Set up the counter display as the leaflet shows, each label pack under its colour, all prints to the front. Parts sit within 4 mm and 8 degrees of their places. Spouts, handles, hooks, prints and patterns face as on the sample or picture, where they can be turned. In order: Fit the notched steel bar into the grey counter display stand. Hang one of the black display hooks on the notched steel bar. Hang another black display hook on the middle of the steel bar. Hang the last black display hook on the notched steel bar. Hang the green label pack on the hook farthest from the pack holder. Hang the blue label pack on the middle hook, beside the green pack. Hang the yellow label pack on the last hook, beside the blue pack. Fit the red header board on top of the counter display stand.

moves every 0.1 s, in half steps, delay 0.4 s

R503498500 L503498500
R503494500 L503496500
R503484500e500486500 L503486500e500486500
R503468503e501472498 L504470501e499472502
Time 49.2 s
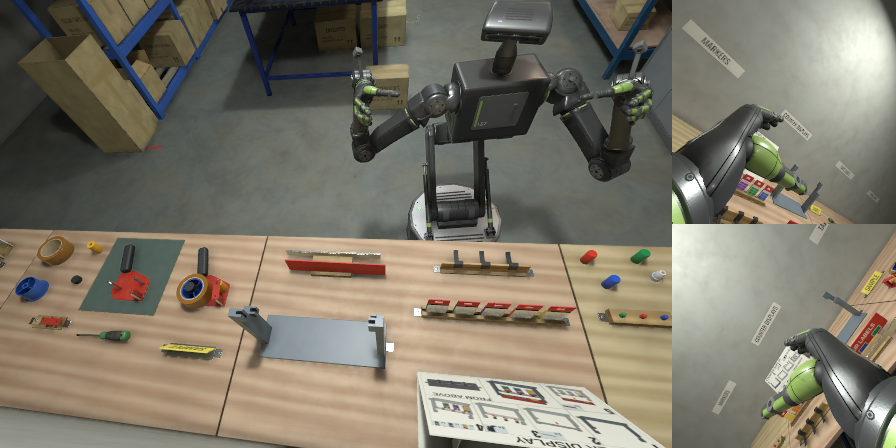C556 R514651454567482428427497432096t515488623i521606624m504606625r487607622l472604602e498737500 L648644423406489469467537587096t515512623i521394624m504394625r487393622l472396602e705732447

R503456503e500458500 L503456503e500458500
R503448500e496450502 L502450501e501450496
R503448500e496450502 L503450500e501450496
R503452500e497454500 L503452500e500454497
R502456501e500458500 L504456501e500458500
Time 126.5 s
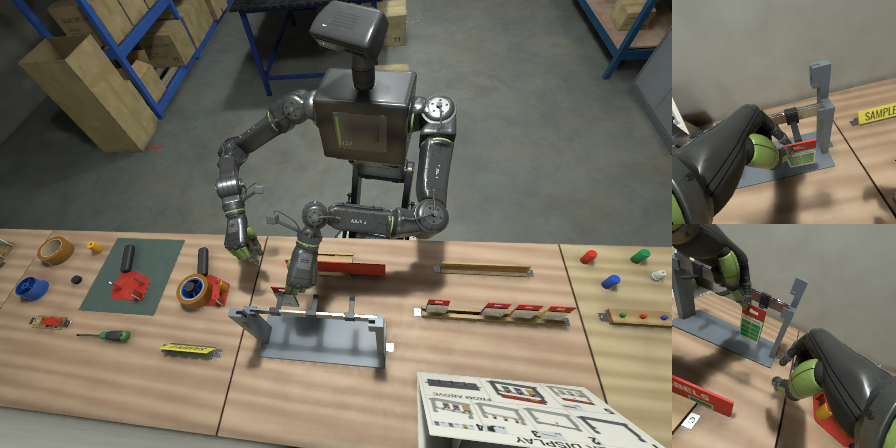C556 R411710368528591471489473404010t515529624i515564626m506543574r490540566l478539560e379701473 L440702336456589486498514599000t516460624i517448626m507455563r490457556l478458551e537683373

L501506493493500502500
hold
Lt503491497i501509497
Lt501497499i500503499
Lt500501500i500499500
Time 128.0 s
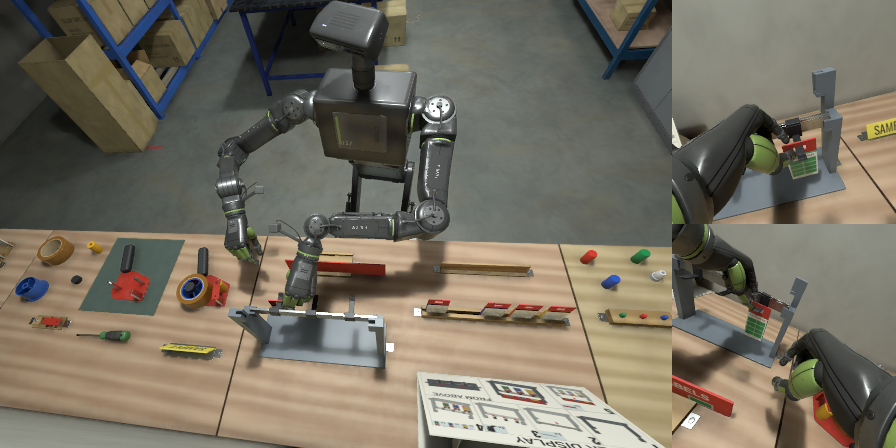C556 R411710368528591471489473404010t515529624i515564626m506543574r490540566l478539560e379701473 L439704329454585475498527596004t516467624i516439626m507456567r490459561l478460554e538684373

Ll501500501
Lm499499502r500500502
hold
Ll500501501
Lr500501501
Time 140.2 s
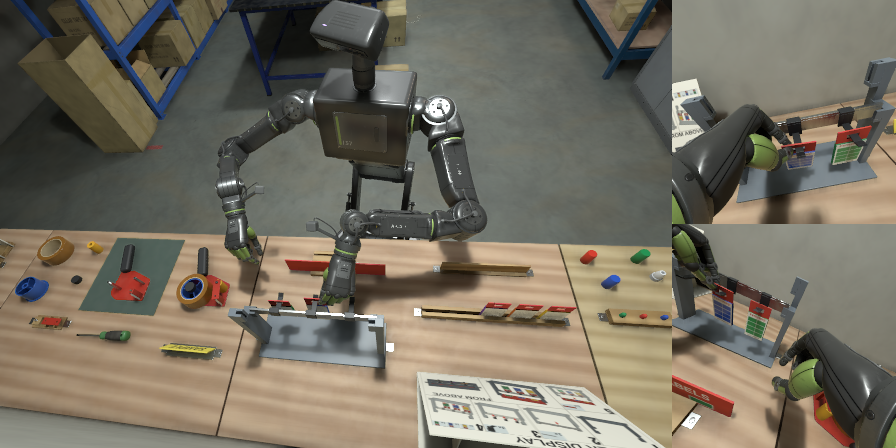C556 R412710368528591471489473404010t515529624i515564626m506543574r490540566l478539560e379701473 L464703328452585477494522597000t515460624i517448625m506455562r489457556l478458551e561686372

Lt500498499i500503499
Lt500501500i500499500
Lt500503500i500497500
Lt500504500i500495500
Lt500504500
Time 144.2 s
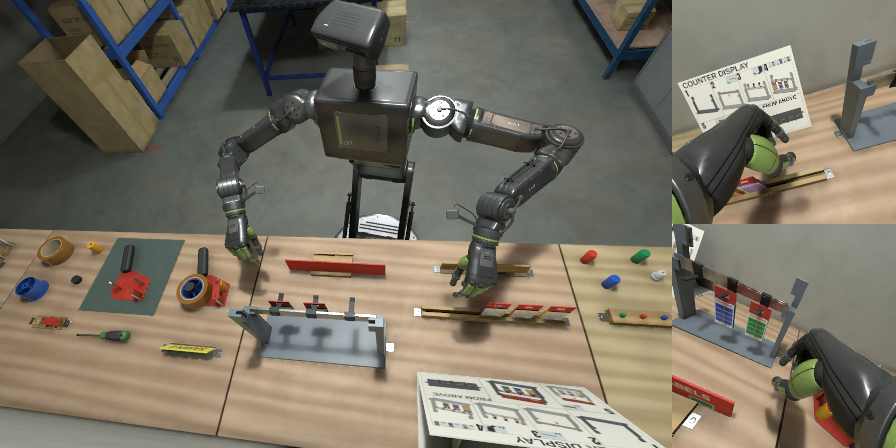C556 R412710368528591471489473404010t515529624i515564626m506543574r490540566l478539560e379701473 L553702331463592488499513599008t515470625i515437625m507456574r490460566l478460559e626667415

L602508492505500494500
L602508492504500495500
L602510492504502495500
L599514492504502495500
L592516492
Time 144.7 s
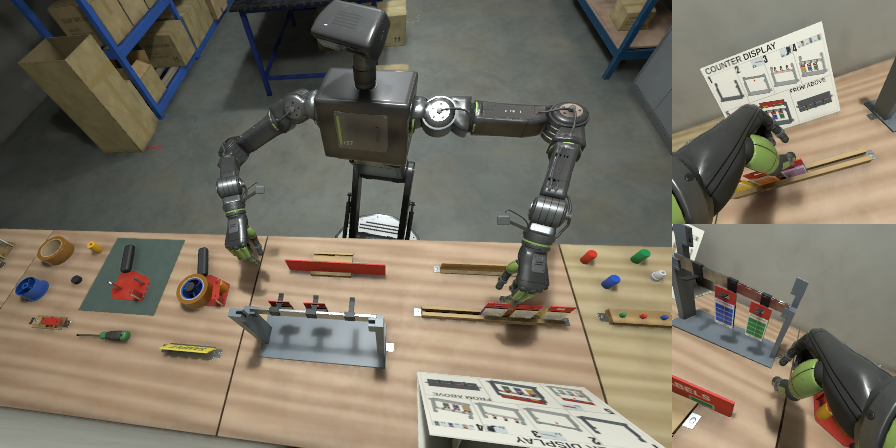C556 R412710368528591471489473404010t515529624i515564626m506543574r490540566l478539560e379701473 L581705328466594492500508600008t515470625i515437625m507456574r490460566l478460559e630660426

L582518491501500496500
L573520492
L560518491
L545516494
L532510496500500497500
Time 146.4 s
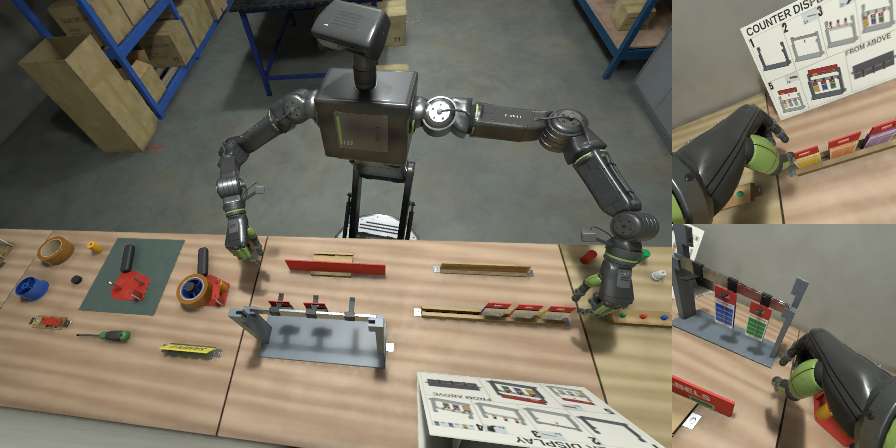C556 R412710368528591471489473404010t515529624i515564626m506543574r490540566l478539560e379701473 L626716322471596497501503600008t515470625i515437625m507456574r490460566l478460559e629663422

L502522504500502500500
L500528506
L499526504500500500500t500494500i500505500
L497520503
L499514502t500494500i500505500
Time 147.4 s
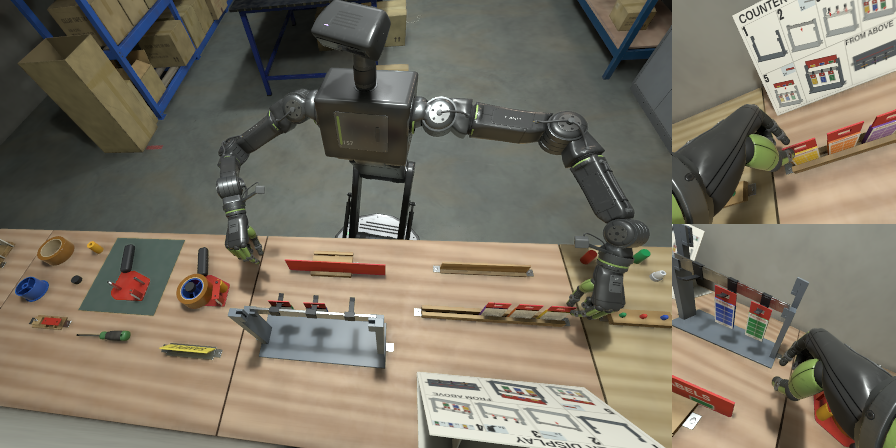C556 R412710368528591471489473404010t515529624i515564626m506543574r490540566l478539560e379701473 L626724323471596498502503600000t515464625i516442626m507456574r490460566l478460559e629664421

L499496504t501489496i502510496m500500497r500500497l501500498
L499488504t502485495i502509496
L499476504i501508496m500500497r500500497l501499497
L499470502t502486495i501507496m500500497r500500497
L499472502m500500497l501500498
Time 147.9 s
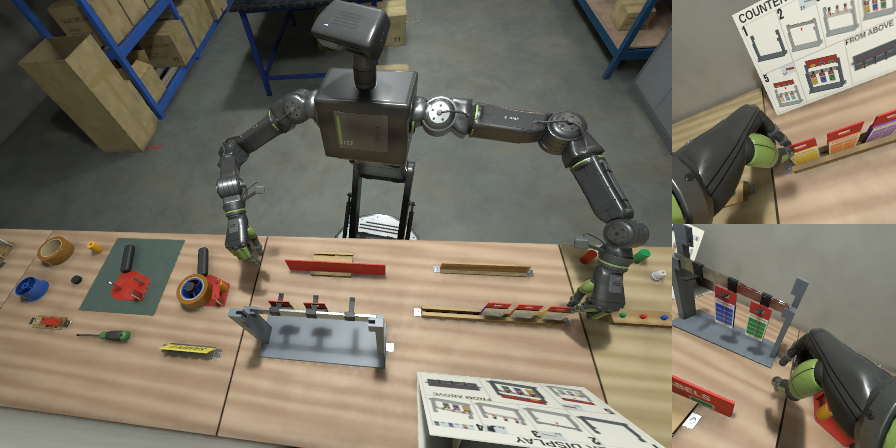C556 R412710368528591471489473404010t515529624i515564626m506543574r490540566l478539560e379701473 L626724323471596497502503600000t515461625i517448626m507456574r490460566l478460559e629664421

L497478503t502486495m500500497r500500497l500500498
L497482503
Lt502489496i502511496m500500497r500499497l500500498
hold
Lm500500497r500499498l500499498
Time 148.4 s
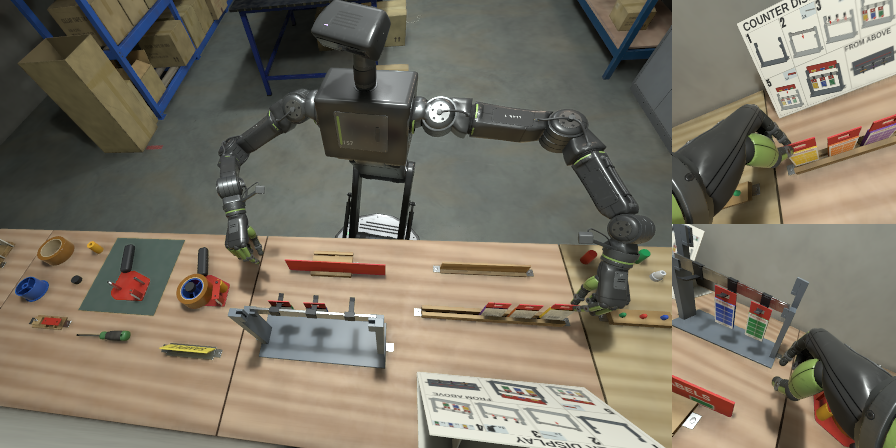C556 R412710368528591471489473404010t515529624i515564626m506543574r490540566l478539560e379701473 L626719323471596498502503600000t515459624i516446625m507456569r490460561l479460555e629663422

hold
L499496504
L500488518m500499498r500499499l500499499
L498482533
L478474544e513476546
L453472549r500499499
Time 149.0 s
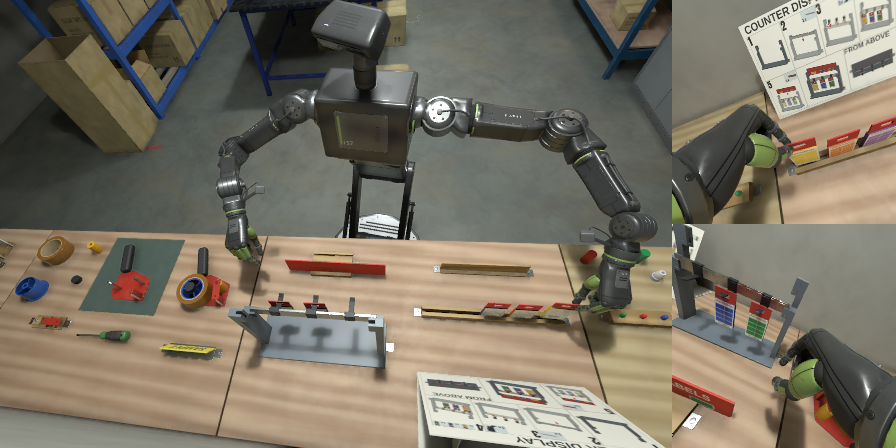C556 R412710368528591471489473404010t515529624i515564626m506543574r490540566l478539560e379701473 L626717323471596497502503600000t515458624i517446626m507456565r490459558l478459552e629663422

L425478538
L403488525
L390490514499500502500
L390490514
L392488515497500500500
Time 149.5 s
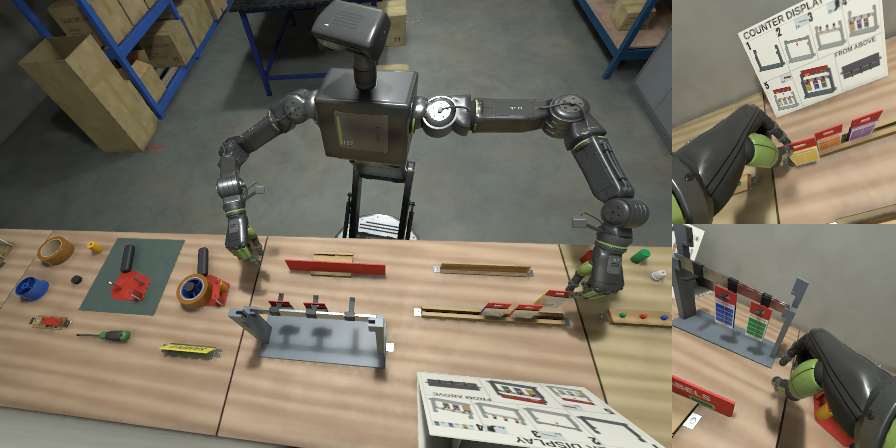C556 R412710368528591471489473404010t515529624i515564626m506543574r490540566l478539560e379701473 L621713331471596497502504600000t515458624i517446626m507455563r490458556l478458551e631657432

L392488515
L392488515497500503500
L393490514
L393490514499500502500
L393490514
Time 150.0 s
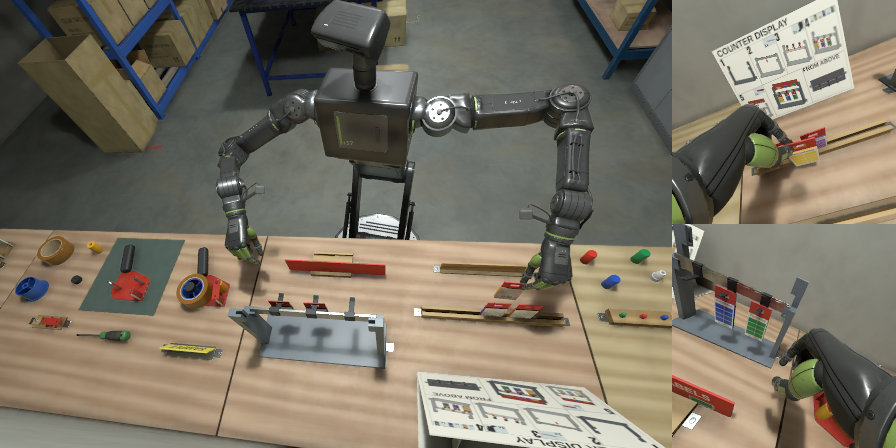C556 R412710368528591471489473404010t515529624i515564626m506543574r490540566l478539560e379701473 L593710336472596495502505600000t515458624i517446626m507455563r490457556l478458551e632654434

L393488514499500502500
L395488515497500500500
L395488515497500500500
L395488512e455546417
L395490512497500500500e441544412
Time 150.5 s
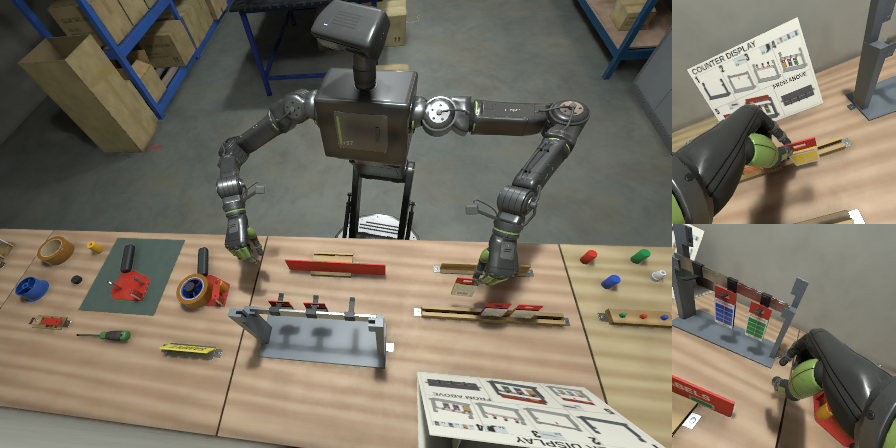C556 R412710368528591471489473404010t515529624i515564626m506543574r490540566l478539560e379701473 L563707339471595494502507600000t515458624i517446626m507455563r490457556l478458551e630660424

L393488514e431544412
L393490514
L393488514497500500500
L397488512
L400490509497500500500
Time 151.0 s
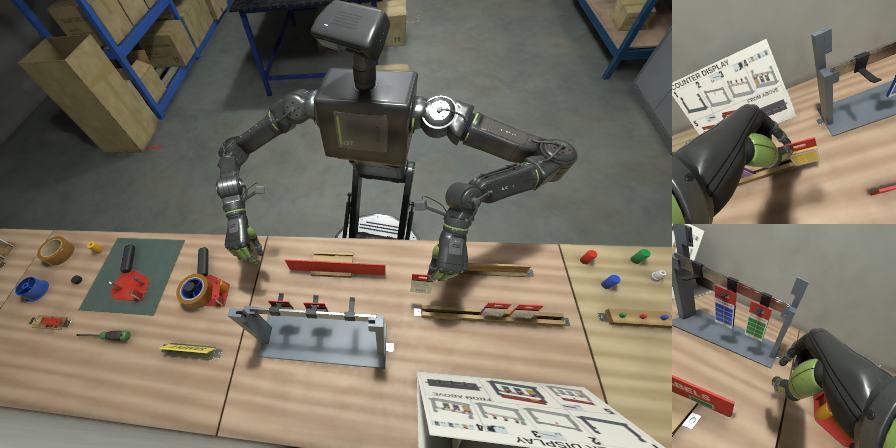C556 R412710368528591471489473404010t515529624i515564626m506543574r490540566l478539560e379701473 L534704342470595491501510600000t515458624i517446626m507455563r490457556l478458551e619674403

L415492498e414510450
L432496487497498503500e432504466
L453500475499496504500
L466502469499496504500t503490496i502512495
L477502465497496503500
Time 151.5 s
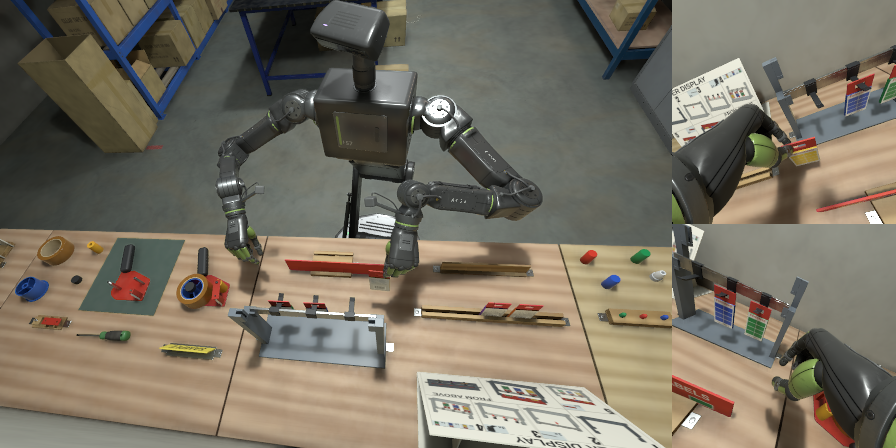C556 R412710368528591471489473404010t515529624i515564626m506543574r490540566l478539560e379701473 L505702345470595489501511599000t515458624i517446626m507455563r490457556l478458551e593683382

L485504466497498503500
L491502474497498503500
L496500483
L501500493
L501498498499500502500
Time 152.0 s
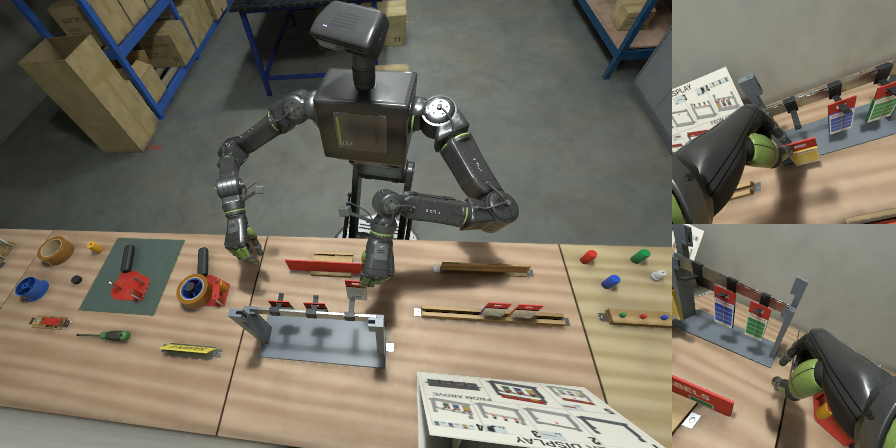C556 R411710368528591471489473404010t515529624i515564626m506543574r490540566l478539560e379701473 L491702338468594487498513599000t516458624i517446625m507455563r490457556l478458551e580684376

hold
L503498503
hold
hold
hold
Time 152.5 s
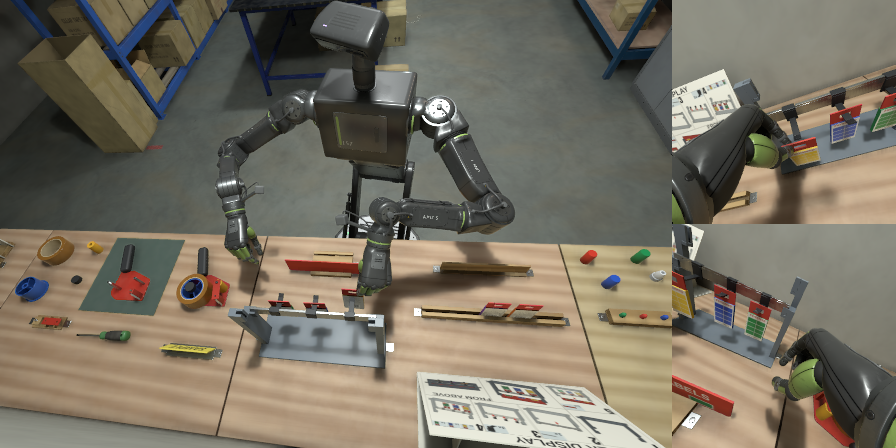C556 R411710368528591471489473404010t515529624i515564626m506543574r490540566l478539560e379701473 L489703334467593486497514599000t516459624i518446625m507455563r490457556l478458551e578685375

hold
hold
L500498494498502499500
L499498486497504497500
L498496480493504499500
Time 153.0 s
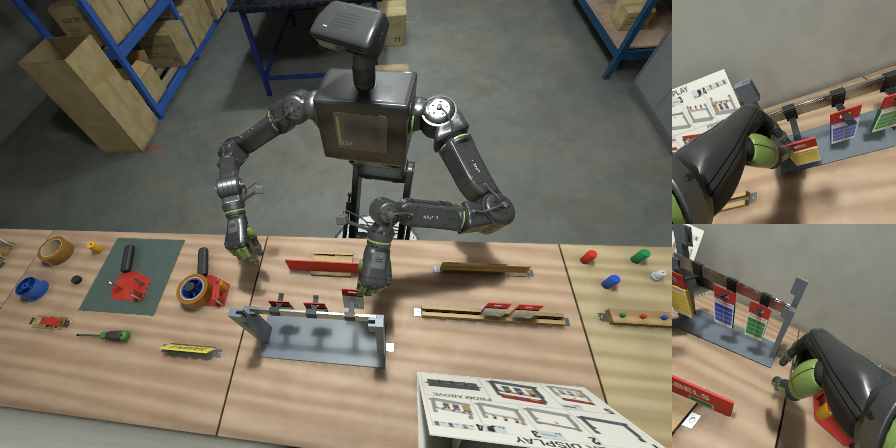C556 R411710368528591471489473404010t515529624i515564626m506543574r490540566l478539560e379701473 L489703334467593486497514599000t516459624i518446625m507455563r490457556l478458551e578685375

L500496479489502501500
L500500479487500502500
L500502479487500502500
L500502482489500501500e502500501
L499500486490500502500
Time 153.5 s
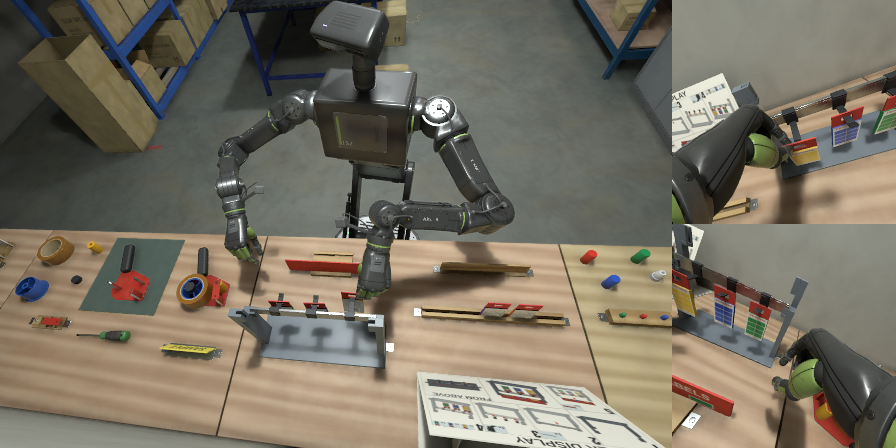C556 R411710368528591471489473404010t515529624i515564626m506543574r490540566l478539560e379701473 L489703331468593484499517599000t516459624i518446625m507455563r490457556l478458551e578685375

L499500492493500502500
L501506496496500502500
hold
Lt502492498i500508497
Lt501497499i500503499
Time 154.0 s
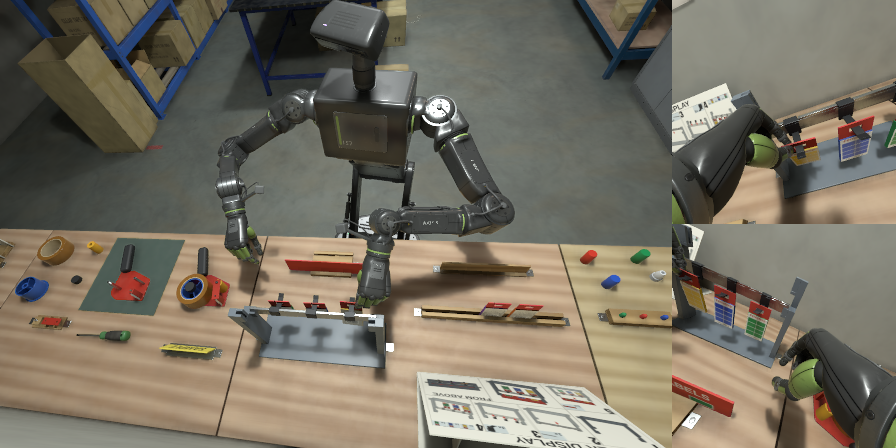C556 R411710368528591471489473404010t515529624i515564626m506543574r490540566l478539560e379700473 L488703325467591474499527596000t516459624i518446625m507455563r490457556l478458551e578686376

Lt500501500i500499500
Lt500503500i501497500
Lt500505500i500495500
hold
Lt500504500i499498500m500500502r500501502l500501501
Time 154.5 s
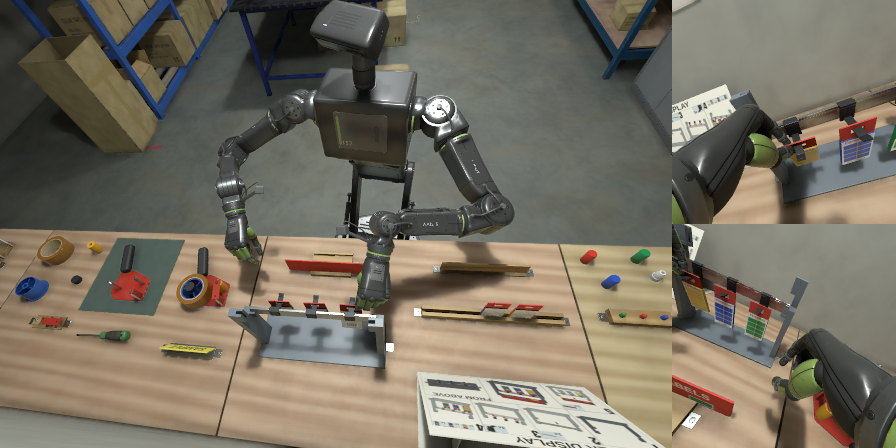C556 R411710368528591471489473404010t515529624i515564626m506543574r490540566l478539560e379701473 L488704324466590473499529596000t516459624i517446625m507455563r490457556l478458551e578687376

Li499499500m500501505r500501504l500502503
Lt500502500m500501504l501502505
Li499499500m500501507r500501506l501501503
Lm500500504l501502503
Lm500499504r500501505l501501503
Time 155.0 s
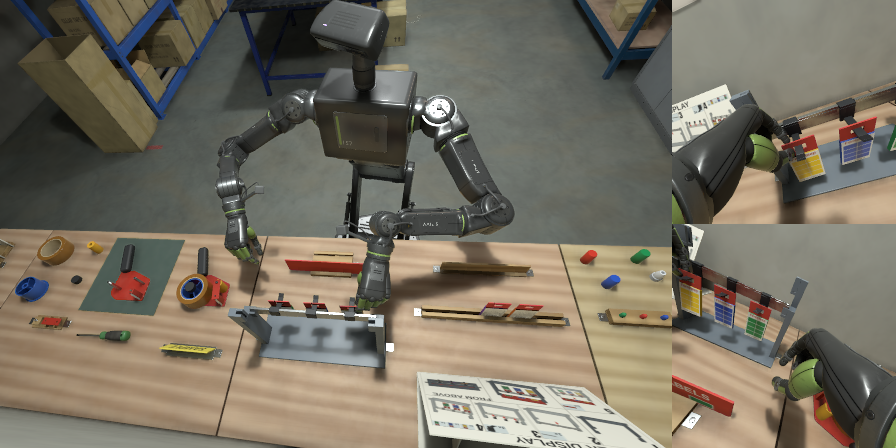C556 R411710368528591471489473404010t515529624i515564626m506543574r490540566l478539560e379701473 L488704324466590473499529596001t515464624i517441625m507455563r490458556l478458551e578687376

Lm500500502r500500502
Lm499500502r500500502
Lm499500502l500500501
L504498501m500500502l500500501
L506500502
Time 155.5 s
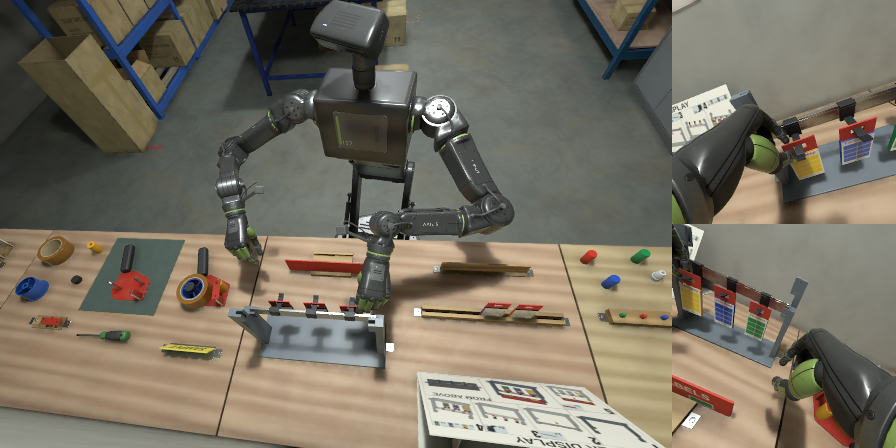C556 R411710368528591471489473404010t515529624i515564626m506543574r490540566l478539560e379701473 L488704324466590473499529596003t515466624i516440625m507456571r490460564l479461557e578687376

Lm500500501
hold
hold
hold
R516500503503502500500 L508484507
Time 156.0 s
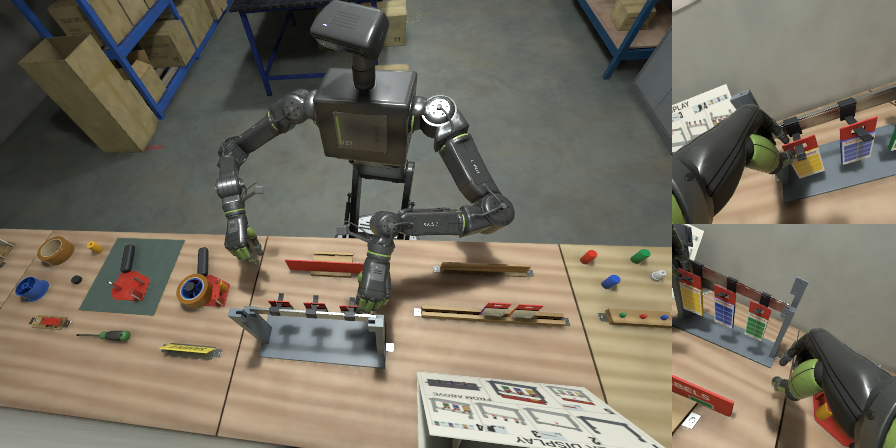C556 R411710368528591471489473404010t515529624i515564626m506543574r490540566l478539560e379701473 L488704324466590473499529596003t515466624i516440625m506456574r490460566l479461559e579687376

R534504506504502498500 L512470513
R557510510508504497500 L519460530
R576514513511504493500 L520462551t500505500i500496500
R589516513514506493500 L517480572503500500500
R596520514516506493500e537540448 L511504589508502499500e513500503
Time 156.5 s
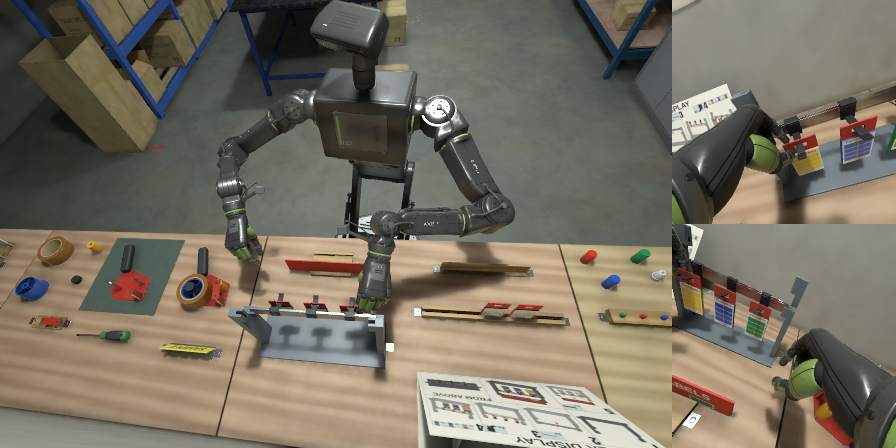C556 R413710368528592472488474404010t515529624i515564626m506543574r490540566l478539560e379701473 L488703324466590473499528596003t515466624i516440625m506456574r490460566l479461559e579686376

R589526513514504493500e542542451 L503534592514502502500i499498500
R575532511511504493500 L498552588516502503500
R552534507508502497500 L495562585516504503500
R529532503 L492562583514504502500
R514526502 L490562573514502502500
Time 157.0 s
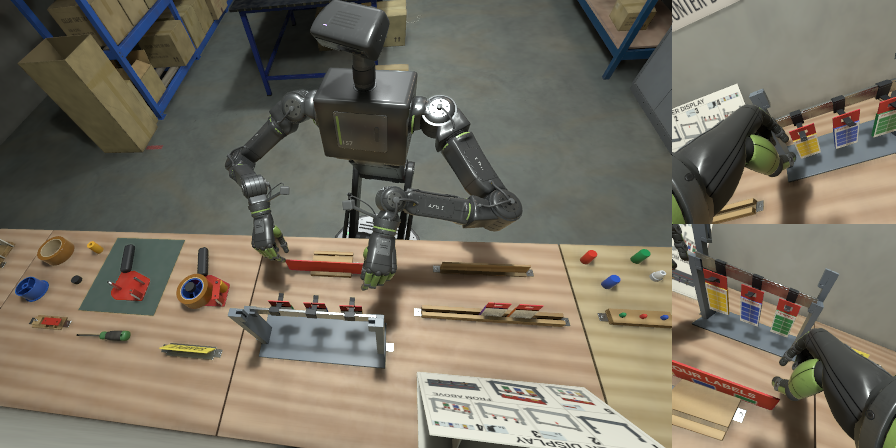C556 R433715371533592480483486403010t515529624i515564626m506543574r490540566l478539560e385708463 L492698340466591475499526597009t515471624i516437625m506456574r490460566l479461559e583684377

R507518501 L489558559511502502500e492532512
R504508501 L489550538507502501500
L489540519
L492528509503500500500
L495518503
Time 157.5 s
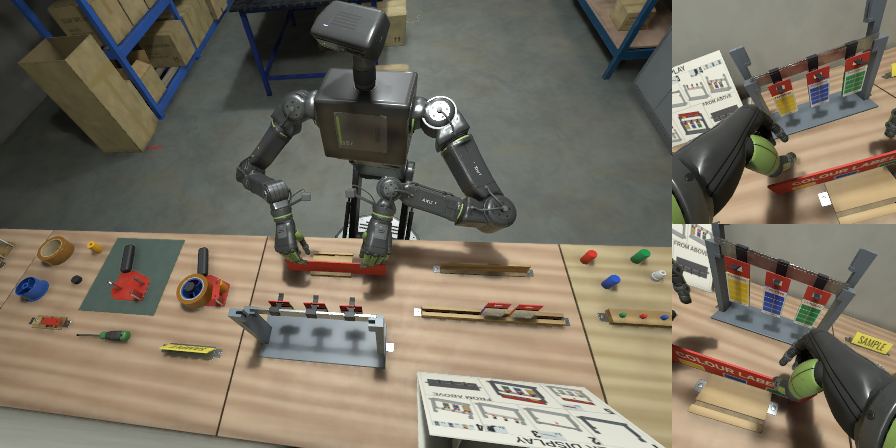C556 R446724372535593486481492402010t515529624i515564626m506543574r490540566l478539560e392715459 L491714362463592488501513599010t515471624i515436625m506456574r490460566l479461559e583695381

L499508502
hold
L502498501
hold
hold
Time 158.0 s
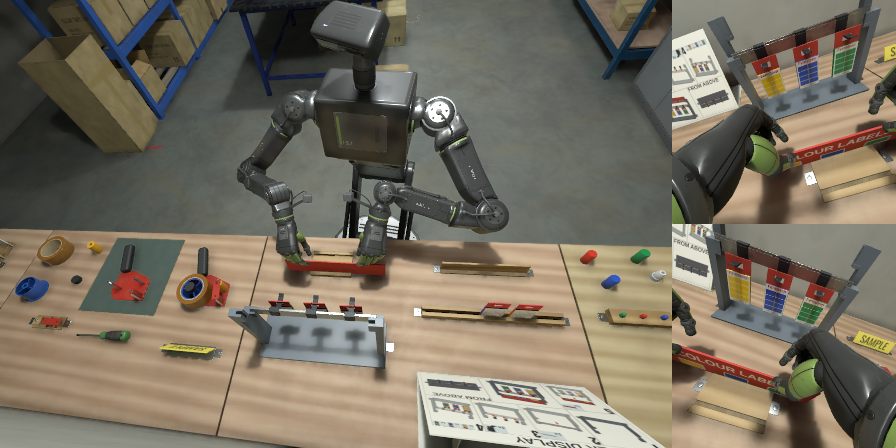C556 R446726372535592485481492402010t515529624i515564626m506543574r490540566l478539560e392716459 L488725368462592492501509600010t515471624i515436625m506456574r490460566l479461559e581700383

hold
R500512503500502500500 L500512500500502500500
R502526504 L500526500
R502534504498502499500 L500534500500502500500
R502532504498502499500t500506500i500494500 L500532500499502502500t500495500i501504500
R500524503 L502526501
R502516501i501493500 L502516501i501505500e503500503
